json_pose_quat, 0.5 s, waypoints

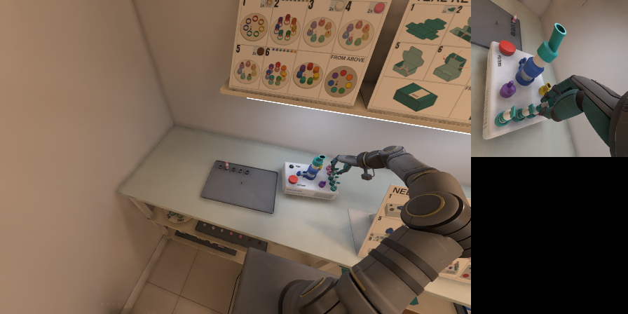R 576 -104 127, 0 4 -100, 64 77 3, 7, tips 12 29 105, 20 48 106, 6 49 105. Base. Head 17 49. Camera 15 181 734, 63 19 -75, 29 -96 0
{"arm": {"position": [0.576, -0.104, 0.127], "rotation": [0.009, -0.338, -0.941, -0.020], "gripper": 0.007, "thumb": [0.012, 0.029, 0.105], "index": [0.020, 0.048, 0.106], "middle": [0.006, 0.049, 0.105]}, "base": [0.000, 0.000, 0.000], "head": [0.299, 0.849]}

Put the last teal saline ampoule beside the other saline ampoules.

{"arm": {"position": [0.576, -0.103, 0.113], "rotation": [0.010, -0.347, -0.937, -0.027], "gripper": 0.000, "thumb": [0.014, 0.038, 0.102], "index": [0.019, 0.041, 0.104], "middle": [0.006, 0.047, 0.104]}}
